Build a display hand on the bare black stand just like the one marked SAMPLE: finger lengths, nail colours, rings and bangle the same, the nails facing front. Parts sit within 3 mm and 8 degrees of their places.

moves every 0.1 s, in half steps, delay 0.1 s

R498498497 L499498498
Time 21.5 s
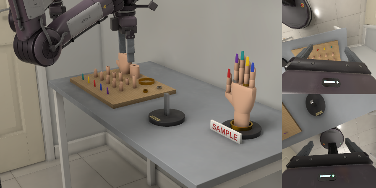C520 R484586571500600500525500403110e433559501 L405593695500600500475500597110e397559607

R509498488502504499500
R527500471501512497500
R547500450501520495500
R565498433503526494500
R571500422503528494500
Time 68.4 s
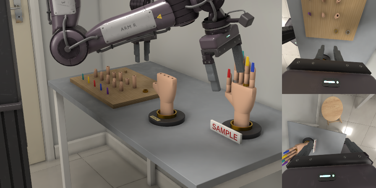C520 R552585505525597500435516425110e452560507 L493613653500600500585500553031e440502685

L463546583
L462550581
L463554578e481510503
L464558576e493512499
L467558570
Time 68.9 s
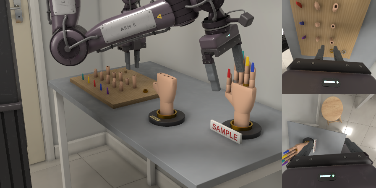C520 R552585506525597499435516425110e452560506 L484626674500600500585500553031e432503687

L472556561
L477542545
L485526528
L493512512
hold
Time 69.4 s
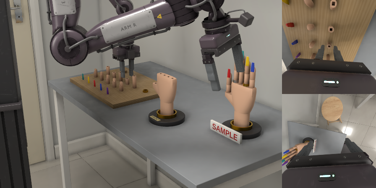C520 R552585506525597499435516425110e452560506 L478638688500600500585500553031e432509685

hold
hold
hold
L501496497
L500496496
L500498496
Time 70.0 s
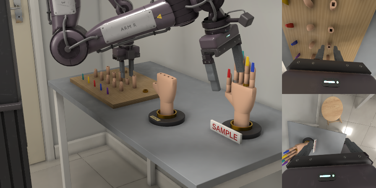C520 R552585506525597499435516425110e452560506 L478638687500600500585500553031e432509685

hold
hold
L499516498
L499532498
L499528498
L500512500
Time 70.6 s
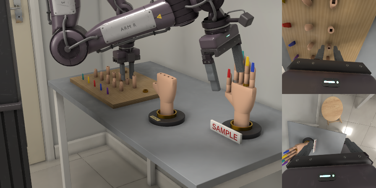C520 R552585506525597499435516425110e452560506 L478642687500600500585500553031e434511684

L499504498
hold
hold
L497496499500500500469
hold
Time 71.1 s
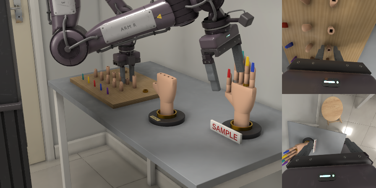C520 R552585506525597499435516425110e452560506 L479644687500600500585500553031e435513683

L499498498
hold
hold
hold
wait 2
L499472498
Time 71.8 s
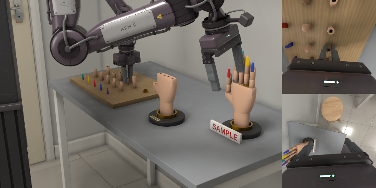C520 R552585506525597499435516425110e452560506 L479644687500600500585500553016e435513683

L500444496
L505422479
L515412457e482454518
L525422434e500464509
L530438416
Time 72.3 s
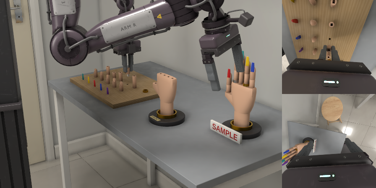C520 R551585506525597499435516425110e452560506 L481626681501600500584499554016e429502688

L535454405
L538464401
L537470399
L537476399e562512476
L538480396500498500500e570510470
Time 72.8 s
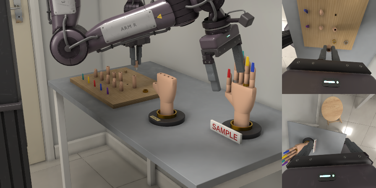C520 R552585506525597499435516425110e452560506 L491616655500600500584500554016e440503684

L538480396
L538482396
L537486399
L536492402
L533498408e565516441
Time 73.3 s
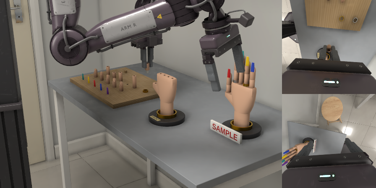C520 R552585505525597499435516425110e452560506 L501611630500600500584500554016e455507676

L524500430
L516500456
L505500479
hold
hold
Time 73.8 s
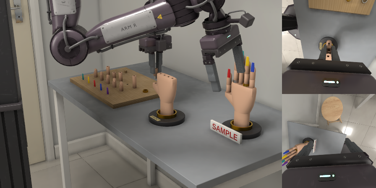C520 R552585505525597500435516425110e452560507 L508612613500600500584500554016e466510665

L498500501
hold
L499508498
L497516499
L498516501
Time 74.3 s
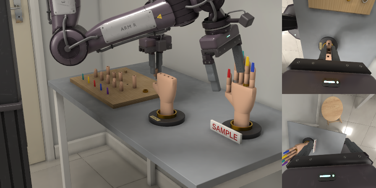C520 R552585505525597500435516425110e452560507 L508612613500600500584500554016e466510665

L498512501
L497508499
L498506501
L498506501
L498506501
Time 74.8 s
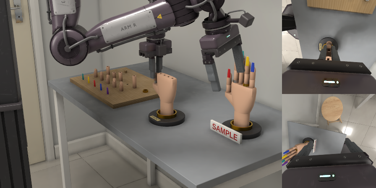C520 R552585505525597500435516425110e452560507 L508616613500600500584500554016e466512664

hold
hold
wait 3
L495500503
hold
hold
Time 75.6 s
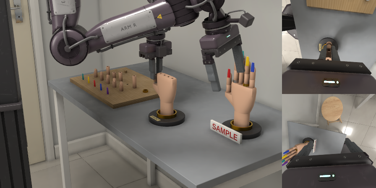C520 R552585505525597500435516425110e452560507 L508617613500600500584500554016e466512664

hold
L498504501
L498510501
L498510501
L498506501500500500513
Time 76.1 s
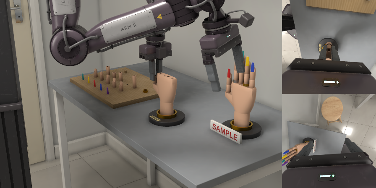C520 R552585505525597500435516425110e452560507 L508618613500600500584500554016e466513663

hold
hold
hold
hold
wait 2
L497476499
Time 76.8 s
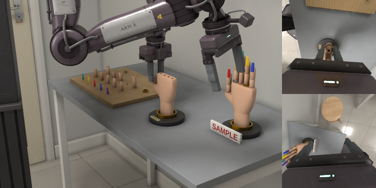C520 R552585505525597500435516425110e452560507 L508619613500600500584500554029e466513663

L495456503
L488456521
L480466541500500500503
L468488567e462476545
L459510585
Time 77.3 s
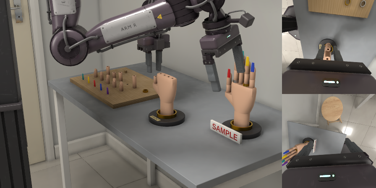C520 R552585505525597500435516425110e452560507 L505610620500600500584500554029e460508672

L455518594
L452522593
L454522592
L456522591
L458522592e448484526
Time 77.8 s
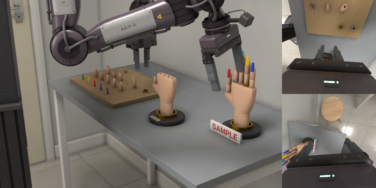C520 R552585505525597500435516425110e452560507 L494615643500600500584500554032e445505682

L457522593502502499500
L457520593
L454522592500500500500
L456522591
L457522590
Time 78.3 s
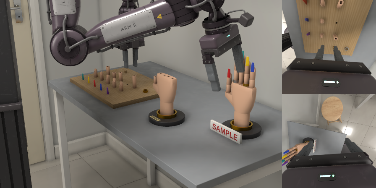C520 R552585505525597500435516425110e452560507 L482622669500600500584500554032e430502688

L457524590
L457526590
L457528588e496504500
L458530587
L463532583
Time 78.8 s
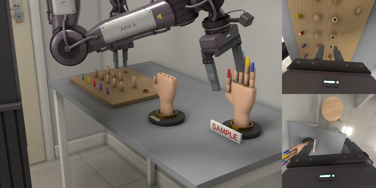C520 R552585506525597499435516425110e452560506 L470630695500600500584500554032e423502689

L464534571
L474528551
L483518533
L492506515
hold
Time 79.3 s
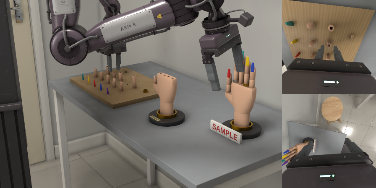C520 R552585506525597499435516425110e452560507 L463638712500600500584500554032e425507687

hold
hold
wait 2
L500498496
hold
hold
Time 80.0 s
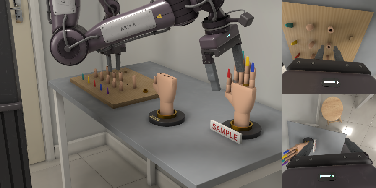C520 R552585506525597499435516425110e452560507 L463638713500600500584500554032e425507687

hold
L498516496
L498532496
L500526496
L499512498
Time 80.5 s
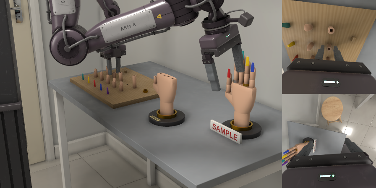C520 R552585506525597499435516425110e452560507 L462643713500600500584500554032e427510686

L499504498
hold
hold
L499498498500500500468
hold
hold
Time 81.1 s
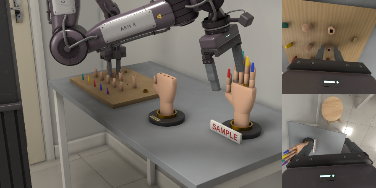C520 R552585506525597499435516425110e452560507 L463644713500600500584500554032e428512685

hold
L498496496
hold
hold
hold
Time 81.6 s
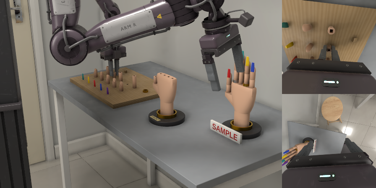C520 R552585506525597499435516425110e452560507 L462644712500600500584500554016e428512685

L499474498
L500448496
L505432487
L510432471
L524442444e486462512
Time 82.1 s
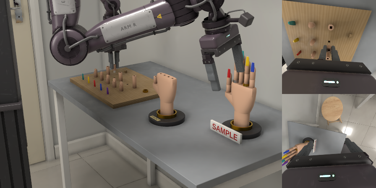C520 R552585506525597499435516425110e452560507 L464631710500600500584500554016e421503689

L538454419
L545464406
L544468405
L544470405
L544470405
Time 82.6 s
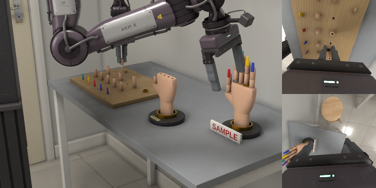C520 R552585506525597499435516425110e452560506 L476621685500600500584500554016e422499690

L543470405e539502494
L543470405e551502490
L544470405
L544470405
L544468405
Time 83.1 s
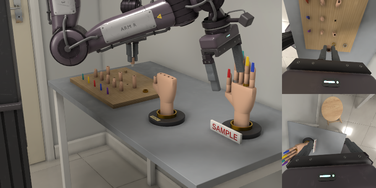C520 R552585506525597499435516425110e452560506 L487614662500600500584500554016e431499688

L544470405
L543470405e572508469
L543470405e575506463
L544472405e576508456
L544476405e575508449
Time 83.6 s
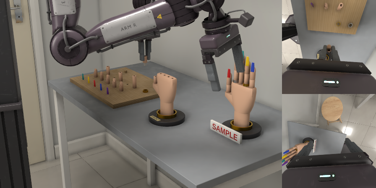C520 R552585505525597499435516425110e452560506 L501605634500600500584500554016e453502679

L544478405
L544482405
L544486403
L544490403
L542494408
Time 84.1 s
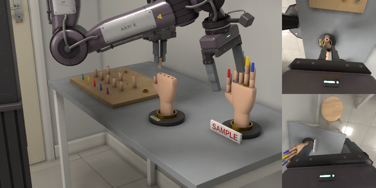C520 R552585505525597499435516425110e452560506 L514601607500600500584500554016e472505661

L539498416e551504422
L529500437
L518498460
L506498481
hold
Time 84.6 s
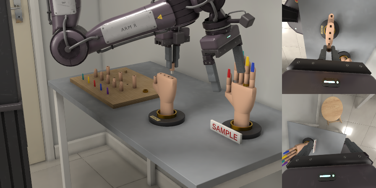C520 R552586505525597500435516425110e452560506 L521601592500600500584500554016e480506647

hold
hold
hold
hold
L496500502
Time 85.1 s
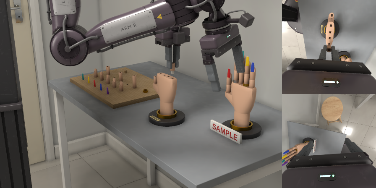C520 R552585505525597500435516425110e452560507 L521601591500600500584500554016e480506647

L496500504
hold
hold
hold
L497506499
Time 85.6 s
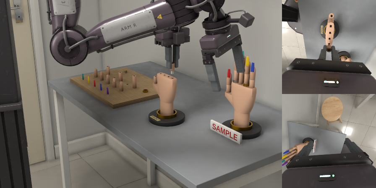C520 R552585505525597500435516425110e452560507 L521601592500600500584500554016e480506647

L499514498
L498514501
L498510501
L498508501
L498508501
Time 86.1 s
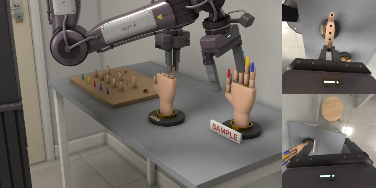C520 R552585505525597500435516425110e452560507 L521604592500600500584500554016e480508646

L496506502
L496504502
hold
hold
hold
L498506501
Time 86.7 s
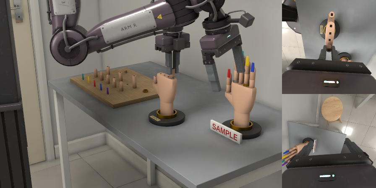C520 R552585505525597500435516425110e452560506 L521606592500600500584500554016e479509646

L496510502
L496508502
L498504501500500500513
hold
L496500502
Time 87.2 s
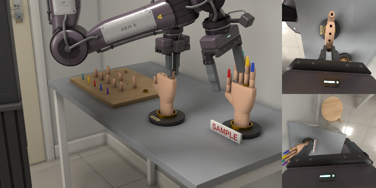C520 R552585505525597500435516425110e452560506 L521608592500600500584500554016e479510645

hold
hold
hold
hold
hold
L497476499
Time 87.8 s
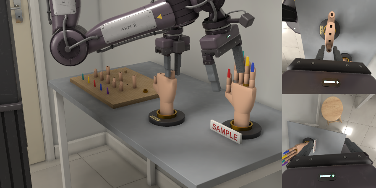C520 R552585505525597500435516425110e452560507 L521608592500600500584500554029e479510645

L497456504
L490456521
L477470540500500500503e489472541
L466494566e476476556
L457516584
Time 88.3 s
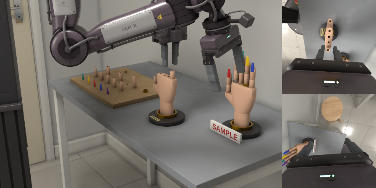C520 R552586505525597500435516425110e452560506 L517600600500600500584500554029e476504655

L454528592
L454532592
L456532591
L455530589
L455530589e443494548
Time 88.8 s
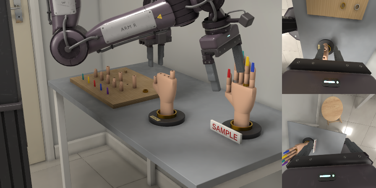C520 R552585505525597500435516425110e452560507 L505609625500600500584500554032e460504673

L456530591e445490543
L457530590
L455530589
L455530589
L455530589
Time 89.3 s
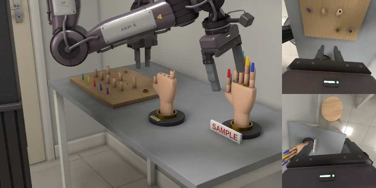C520 R552585505525597500435516425110e452560506 L494618651500600500584500554032e444503683

L455530589
L457528590e461492515
L457530588e470494511
L457530588
L455530589
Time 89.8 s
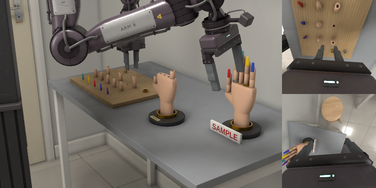C520 R552585505525597499435516425110e452560506 L483626674500600500584500554032e434502687

L457528588
L458528583
L462524577
L472518556
L481510534
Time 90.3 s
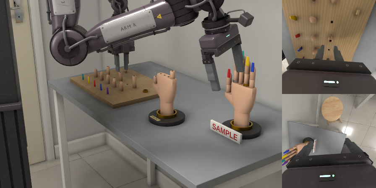C520 R552585506525597499435516425110e452560506 L471634698500600500584500554032e427504688

L492502515
L497498504
hold
L498498496
hold
hold
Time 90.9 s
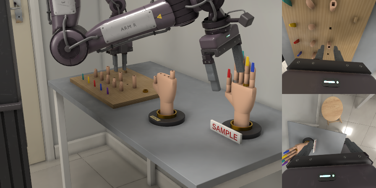C520 R552585506525597499435516425110e452560506 L470635700500600500584500554032e427504688

hold
L500498496
hold
hold
hold
L499524498
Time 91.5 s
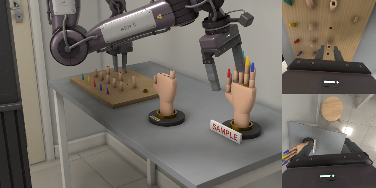C520 R552585506525597499435516425110e452560506 L470635700500600500584500554032e427504688

L499546498e534530483
L498536496
L499516498
hold
hold
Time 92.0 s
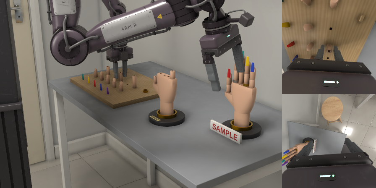C520 R552585506525597499435516425110e452560506 L470643700500600500584500554032e432509685

L499496498502500499468
hold
hold
L499498498
hold
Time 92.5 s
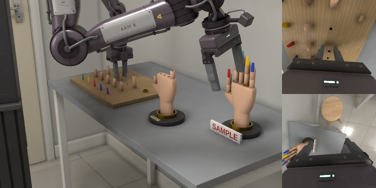C520 R552585506525597499435516425110e452560506 L471643700500600500584500554017e431509685

hold
hold
hold
L498476496
L502452490
L513440467
